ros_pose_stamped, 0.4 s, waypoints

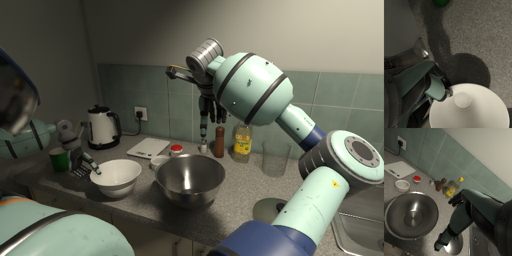R 551 -112 1256, 0 0 -100, 100 0 0, 96, tips 15 -12 123, 21 106 124, 4 106 125, -13 107 122. L 531 340 998, 20 -75 -62, 17 -60 78, 0, tips 16 -41 123, 21 -54 124, 4 -54 125, -12 -50 122. Camera -7 -272 1478, 87 33 -37, 36 -93 0
right_pose: {position: {x: 0.5506, y: -0.1119, z: 1.2560}, orientation: {x: 0.708, y: 0.707, z: -0.001, w: 0.001}}
right_gripper: {position: 0.0960}
right_thumb: {thumb_x: 0.0149, thumb_y: -0.0120, thumb_z: 0.1231}
right_index: {index_x: 0.0211, index_y: 0.1056, index_z: 0.1242}
right_middle: {middle_x: 0.0039, middle_y: 0.1063, middle_z: 0.1253}
right_ring: {ring_x: -0.0126, ring_y: 0.1067, ring_z: 0.1216}
left_pose: {position: {x: 0.5307, y: 0.3397, z: 0.9982}, orientation: {x: 0.893, y: 0.120, z: 0.054, w: 0.430}}
left_gripper: {position: 0.0000}
left_thumb: {thumb_x: 0.0157, thumb_y: -0.0406, thumb_z: 0.1234}
left_index: {index_x: 0.0215, index_y: -0.0543, index_z: 0.1242}
left_middle: {middle_x: 0.0044, middle_y: -0.0541, middle_z: 0.1252}
left_ring: {ring_x: -0.0125, ring_y: -0.0505, ring_z: 0.1217}

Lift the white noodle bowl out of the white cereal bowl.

right_pose: {position: {x: 0.5505, y: -0.1120, z: 1.2561}, orientation: {x: 0.708, y: 0.707, z: -0.001, w: 0.001}}
left_pose: {position: {x: 0.5309, y: 0.3401, z: 0.9988}, orientation: {x: 0.893, y: 0.120, z: 0.054, w: 0.431}}
left_gripper: {position: 0.0001}
left_thumb: {thumb_x: 0.0213, thumb_y: -0.0789, thumb_z: 0.0989}
left_index: {index_x: 0.0199, index_y: -0.0332, index_z: 0.1127}
left_middle: {middle_x: 0.0049, middle_y: -0.0396, middle_z: 0.1174}
left_ring: {ring_x: -0.0115, ring_y: -0.0430, ring_z: 0.1180}
